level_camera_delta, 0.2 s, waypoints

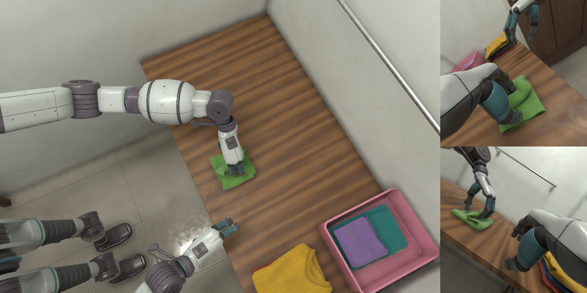R 4 1073 74, 43 85 31, 69 -53 49, 60, tips 21 17 153, 30 98 155, 6 98 155. L 32 1104 327, 1 100 -3, -43 3 90, 56, tips 21 -20 153, 30 -96 155, 6 -96 154. Base. Camera 1148, 0 94 33, 100 0 0

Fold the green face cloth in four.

R500500500500500500501t500500500i500500500m500500500 L496500508500500500499t500500500i500500500m500500499 B500500500
